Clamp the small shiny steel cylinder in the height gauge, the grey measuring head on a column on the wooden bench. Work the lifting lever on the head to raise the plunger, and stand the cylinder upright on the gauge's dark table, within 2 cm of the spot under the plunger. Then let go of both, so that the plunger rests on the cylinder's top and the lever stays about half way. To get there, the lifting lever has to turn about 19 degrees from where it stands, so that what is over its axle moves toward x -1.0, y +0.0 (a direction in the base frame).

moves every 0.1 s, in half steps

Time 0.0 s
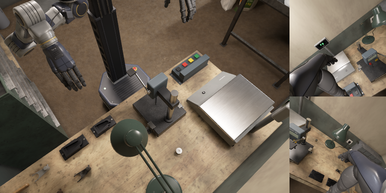C563 R434661352505600499557496418096t515488623i521606624m504606625r487607622l472604602e367666397 L531643411498599490443507582096t515512623i521394624m504394625r487393622l472396602e564638483

R500498504 L500498504
R500500504 L500502504
R502508504e502510498 L500510504e500512500
R502518504e502520498 L502520504e500522500
R502528504e502530498 L502528504e500530500
R500534502e502536498 L502534504e500538500
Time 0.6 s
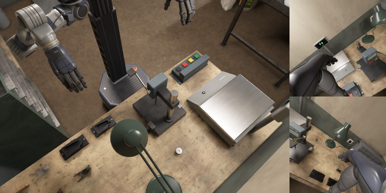C563 R434665352505600499557496418096t515488623i521606624m504606625r487607622l472604602e367670397 L531647411498600490443507582096t515512623i521394624m504394625r487393622l472396602e564642483

R500544504e502546500 L500544504e500546500
R500550504e500552500 L500552504e502552500
R500552504e500552500 L500552504e502552500
R500548504e500548500 L500548504e502550500
R500546504e502546498 L500546504e502548498
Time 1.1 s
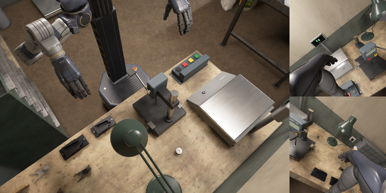C563 R434679352505600499557496418096t515488623i521606624m504606625r487607622l472604602e366684397 L531661411498600490443507582096t515512623i521394624m504394625r487393622l472396602e564656483

R502536504e502538498 L500538504e500540498
R502532504e502534498 L500534504e500536500
R500534502e502536498 L500534504e500536500
R500536502e502538498 L500536504e500538500
R500538504e502540498 L500538502e500542500
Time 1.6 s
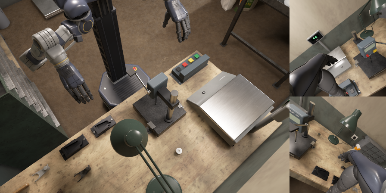C563 R434690352505600499557496418096t515488623i521606624m504606625r487607622l472604602e367694397 L531671412498600490443507582096t515512623i521394624m504394625r487393622l472396602e564666483

R500540504e502542498 L502542502e500544500
R500542504e500542500 L502544504e500546500
R502542504e500542498 L500542504e500546500
R502540504e502542498 L500540504e500544500
R500538504e502542498 L500540504e500542500
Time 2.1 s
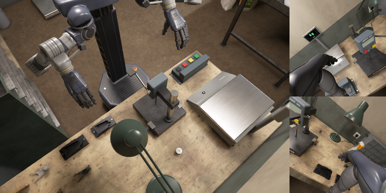C563 R434701352505600499557496418096t515488623i521606624m504606625r487607622l472604602e366706397 L531683411498600490443507582096t515512623i521394624m504394625r487393622l472396602e564678483

R500540502e502544498 L500542504e502544500
R500538502e502540498 L500538504e500540500
R500540504e500540498 L502540504e500542500
R500540504e500542500 L502542504e500544500
R502540504e502542498 L500542502e500544498
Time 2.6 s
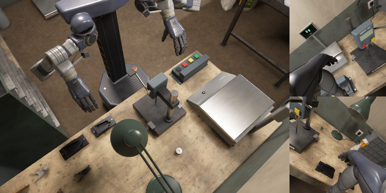C563 R434713352505600499557496418096t515488623i521606624m504606625r487607622l472604602e366718397 L531695412498600490443507582096t515512623i521394624m504394625r487393622l472396602e564689483

R502538502e502540498 L500538502e500542498
R500534502e502536498 L500534504e498538498
R500524504e502528496 L500526504e496532500
R500514504e502518496 L500514504e498520500
L500504504
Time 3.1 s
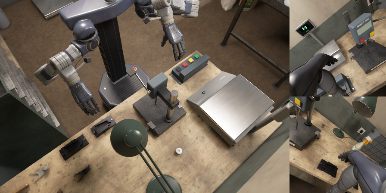C563 R434721352505600500557497418096t515488623i521606624m504606625r487607622l472604602e367726397 L531703411498600490443507582096t515512623i521394624m504394625r487393622l472396602e564698483

hold
hold
hold
hold
Ri499500500m500493500r500499500
Ri497500500m500467494r500480501l501492504
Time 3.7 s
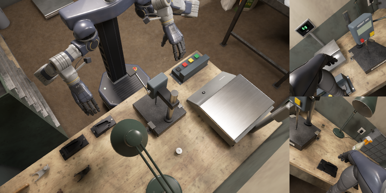C563 R434721352505600499557497418096t515488623i521606624m504601625r487605622l472604602e367726397 L531703411498600490443507582096t515512623i521394624m504394625r487393622l472396602e564698483

Ri495500500m501445473r501448487l503463506
Ri495500500m502450457r502438457l507439486
Rm502473461r502459447l506447460
Rl504474456
Rm500498493r501499488l500496474
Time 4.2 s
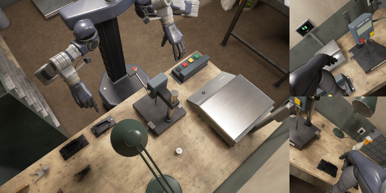C563 R434721352505600499557496418072t515488623i515605624m506544579r490540570l479538567e367726397 L531703412498600490443507582096t515512623i521394624m504394625r487393622l472396602e564698483

Rm500499495r500500498l500500492
Rr500500498l501500498
Rr500501497l500501497
R506500500t500501500m500500499r500500498l500501497
R514500495500502496500r500500498
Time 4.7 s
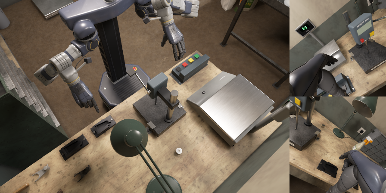C563 R434721352506600499557496418071t515489623i515605624m506543575r490540567l478539561e367726397 L531703412498600490443507582096t515512623i521394624m504394625r487393622l472396602e564698483

R527500487500504492500t500502501i500498501l501500499
R541500480502506490500
R555502470503506486500t500503501i500497501
R568502463503508482500
R578504457503510480500t500504501e541504472
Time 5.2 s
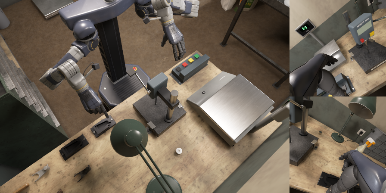C563 R449722343519598502550492414066t515491624i515602625m506543575r490540566l479539560e374728391 L531703411498600490443507582096t515512623i521394624m504394625r487393622l472396602e564698483

R584504456503510478500t500508502i500494502m500500499r500500499l500500499
R586504454503510476500t500503500i500496500r500499500
R586504454505510476500t500505501i500493502r500500499
R586504454505510476500t500512501i500487502m500500497r500500497l500500498
R586504452503512476500t500502499i500498499m500500501r500501500l500500501e557510478
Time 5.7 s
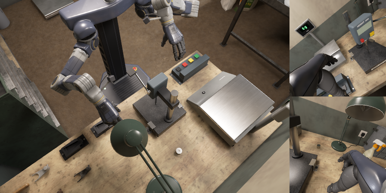C563 R473723330539592504540487409049t515503626i515590628m506544572r490540564l479539558e389730383 L531703411498600490443507582096t515512623i521394624m504394625r487393622l472396602e564698483

R586506452503512476500t500502500i500498500m501500500l501500500e557504480
R586506454503510476500t500494499i500508498m500500502r500500502l500500501
R586504454503510476500t500501499i500500499
R586504454503512478500t500501499i500500499
R586504454503512478500t500502499i500497499
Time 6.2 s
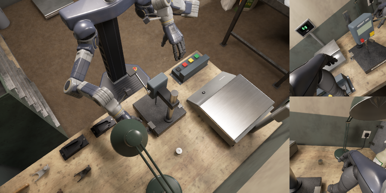C563 R498725316558582503528484405051t515502624i515593625m506543574r490540566l478539560e406732379 L531703411498600490443507582096t515512623i521394624m504394625r487393622l472396602e564698483

R588506454503512476500t500504500i500496500e568502495
R586514456503510476500t500505500i500495500e570502497
R582528457503510478500e570508501
R576544465503510482500t500510500i500490500m500500498r500500498l501500499
R565556477501506488500t500502500i500498500m501500500r500500501l501500500
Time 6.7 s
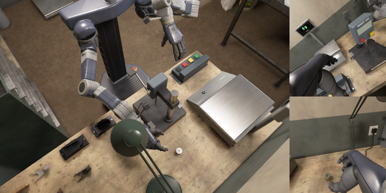C563 R521733304572569500516483403038t515510624i515583625m506544573r490540565l479539559e424734378 L531703412498600490443507582096t515512623i521394624m504394625r487393622l472396602e564698483

R551558486500504492500t500511500i500489500m500500498r500500499l500500499
R534554493t500498500i500502500m500500501r500500501l500500501
R520544499498502498500
R512530501
R506518502
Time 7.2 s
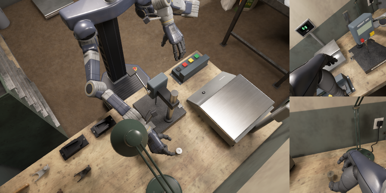C563 R528745302574567499515482403039t515510624i515584625m506543574r490540566l479539560e431739380 L531703412498600490443507582096t515512623i521394624m504394625r487393622l472396602e564698483

hold
R500500504
hold
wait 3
R498496506
hold
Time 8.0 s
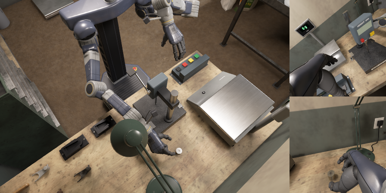C563 R528745303574567499515482403040t515509624i515584625m506543574r490540566l479539560e432740381 L531703412498600490443507582096t515512623i521394624m504394625r487393622l472396602e564698483

hold
hold
R506506500t500503500i500497500
R512514497t500508500i500492500m500500498r500500498l500500498
R522522495t500503500i500498500m500501500r500500499l500500499
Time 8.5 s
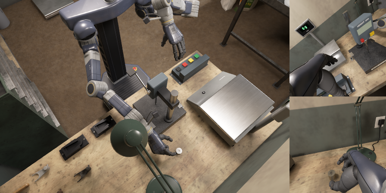C563 R530748302574568499515482403033t515514624i515579625m506544573r490540565l479539559e433740381 L531703412498600490443507582096t515512623i521394624m504394625r487393622l472396602e564698483

R526528491500500498500t500510499i501490499m500500498r500500498l500500498
R526530493t499500500i499500500m500500501r500500501l500500501
R520530495t499500500i499500500
R516526499t500497500i500503500
R512522501t500499500
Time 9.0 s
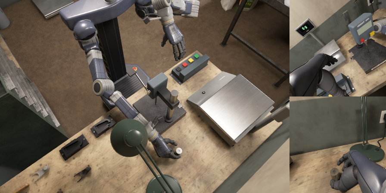C563 R537756300574567499515483403030t515515624i515578625m506544574r490540566l478539560e441739383 L531703412498600490443507582096t515512623i521394624m504394625r487393622l472396602e564698483

R510518502
R506514502t500501500i500499500
R504506504
hold
hold
Rt500504500i500497500
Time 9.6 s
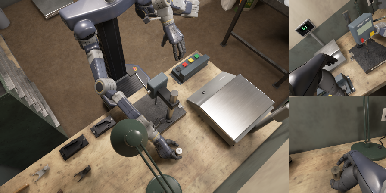C563 R538759299574567499515483403029t515516624i515577625m506544574r490540566l478539560e444740384 L531703412498600490443507582096t515512623i521394624m504394625r487393622l472396602e564698483

Rt500505500i500496500
Ri500496500
Rt500504500i500496500
Rt500504500i500496500
Ri500496500
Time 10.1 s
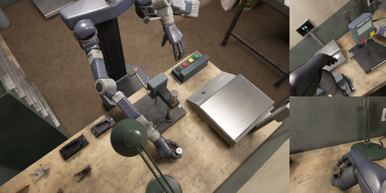C563 R538759299574567499515482403019t515523624i515571625m506544574r490540566l478539560e444740384 L531703412498600490443507582096t515512623i521394624m504394625r487393622l472396602e564698483

Rt500504500i500496500
Rt500504500i500496500
Rt500504500i500496500
Rt500501500i500499500
Rt501510497i501490497m500500499r500500499l501500499
Rt502521493i503479493m500500497r500500497l501500497
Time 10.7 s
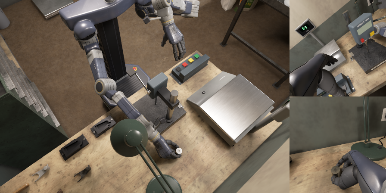C563 R538759299574567499515483403014t515527624i516567625m506544574r490540565l479539559e444740384 L531703412498600490443507582096t515512623i521394624m504394625r487393622l472396602e564698483

R498496504t503527490i504473490
R498486504t502526491m500500497r500500497l501500497
R496470504m500500497r500500497l501500498
R494452502t503526491m500500497l501500498
R492440502m500500497r500500497l500500498
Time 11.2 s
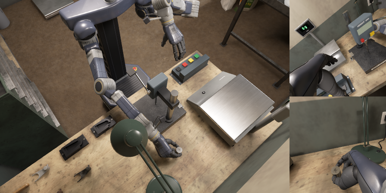C563 R538752299574567499515482403012t513527624i517566625m506544569r490540561l479539555e444737383 L531703412498600490443507582096t515512623i521394624m504394625r487393622l472396602e564698483

R490438500
R490442498t505527490m500500497r500501497l500500498
R490458498e504468496
R492472500t506527490m500500497l500501498e500474496
R494484500e502486502
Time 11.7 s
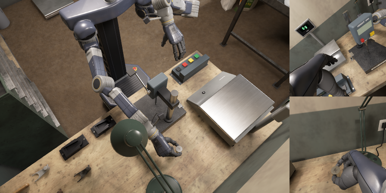C563 R536741297574567499514482403012t514528624i517566625m506544564r490541558l479540552e443730382 L531703412498600490443507582096t515512623i521394624m504394625r487393622l472396602e564698483

Rm500501498r499501499
hold
R498498506r500501499l500501499
hold
hold
Rr499502499
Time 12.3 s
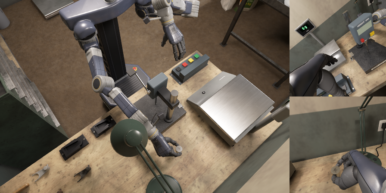C563 R535741298574567499515482403013t515528624i517566625m506545563r490543556l478541551e443729382 L531703412498600490443507582096t515512623i521394624m504394625r487393622l472396602e564698483

hold
Lt505497501i500497499m500499500
Lt534476501i501487494m500492499r500497499
Lt557446489i503478488m500478495r499488496l498496497
Lt552420469i505469477m500465486r497476488l494493495
Lt514413454m500469484r496473484l491487489
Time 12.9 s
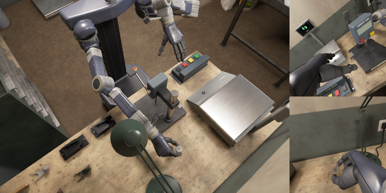C563 R535741298574567499515483403013t515528624i517566625m506545563r489543556l478541551e443730382 L531703412498600490443507582066t579447605i525368609m504364617r486375614l469393601e564698483

Lt484435462m500481487r497481487l491484486
Rt506527490 Lm501490491r498490492l494489489
Lt491490493i499499499m500496496l497495494
Lt497505505i494520515m500518512r500508505
Lt494520512i491553525m499567518r502543518l501520512
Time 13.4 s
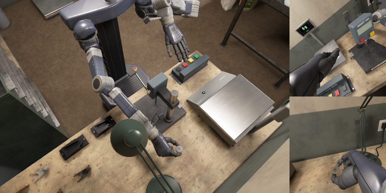C563 R536741298574567499515483403013t517527624i517566625m506545563r489543556l478541551e443729382 L531703412498600490443507582019t559402580i522374614m504362615r483367608l462383592e564698483

Lt483533512i493577519m501598486r505586499l509559508
Lt472542502i498566505m502580458r506585462l515576480
Lt472537493i500539497m502537457r505551447l513554456
Lt480523493i501515497l509519463
Lt491510496m501502493l503501483
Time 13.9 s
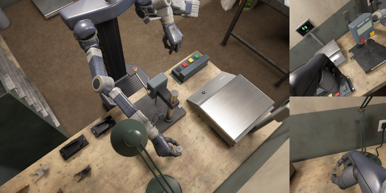C563 R535741298574567499515482403013t517527624i517566625m506545563r489543556l478541551e443729382 L531703412498600490443507582000t525453583i517449625m506456579r490460568l478461563e564698483

Lt495503497m500500495r500500496
R492498506500502500500 L494496498498502500500t497502499m500500496l500500498
R480496507500506500500 L486490491496506498500t498502499
R462496510500512500500 L473482483492510496500
R445498516500516500500 L459474472490516496500
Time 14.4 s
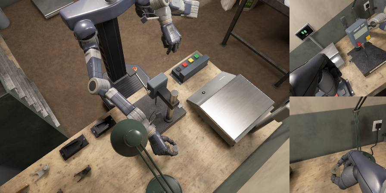C563 R530740299574567494508482402013t517527624i517566625m506545563r489543556l478541551e437733380 L527701408499599486448511585000t521455581i518452625m506456575r490460566l478461560e562697481

R431500525502520500500 L448466462486522495500
R419498533502522500500 L438458453482526493500e470500455
R412498544500524500500t502527490 L430454447480528491500e462502446
R410498554500522500500 L426452445480530491500e460502448
R413498564500518500500 L426452445480532493500e454510444
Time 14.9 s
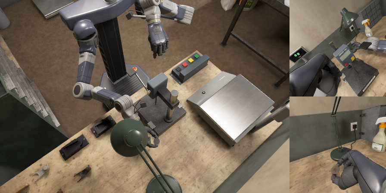C563 R507740309571567479488483402013t516527624i517566625m506545563r489543556l478541551e414744380 L509689393500596471472528592000t521456581i518452625m506456575r490460566l478461560e553696469

R421498573500514500500 L426452445478532493500
R429498581502510500500e439536523 L428452443478532491500
R434498585502506500500e443532526 L428450443478532491500
R436498587500506502500e447532528 L430458445478530493500
R436500587500506502500e453530530 L434474449480528493500
